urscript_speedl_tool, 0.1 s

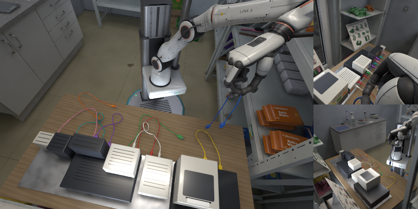R 298 394 319, 4 91 -41, -100 1 -8, 0, tips 24 57 155, 26 75 158, 10 64 89, -14 61 79, -31 60 72. Base. Camera 810, 5 82 57, 100 -5 0

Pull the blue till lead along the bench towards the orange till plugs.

speedl(in_tool([0.000, 0.000, 0.000, 0.00, 0.00, 0.00]), a=5)
rq_move(255)
set_thumb([0.000, 0.000, 0.000])
set_index([0.000, 0.000, 0.000])
set_middle([0.000, 0.000, 0.000])
set_ring([0.000, 0.000, 0.000])
set_little([0.000, 0.000, 0.000])
set_base([0.000, 0.000, 0.00])
